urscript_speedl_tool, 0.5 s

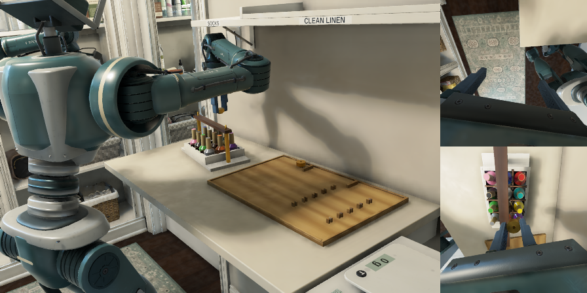R -24 313 1329, 0 100 -1, 77 0 63, 26. L -495 252 1371, 0 100 0, 30 0 -95, 110. Base. Camera 483, -2 32 95, 100 8 0

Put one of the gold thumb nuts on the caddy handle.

speedl(in_tool([0.219, 0.016, -0.009, 0.00, 0.01, -0.09]), a=5) # right
rq_move(255) # right
speedl(in_tool([0.000, 0.000, 0.000, 0.00, 0.00, 0.00]), a=5) # left
rq_move(0) # left
set_base([0.000, 0.000, 0.000])
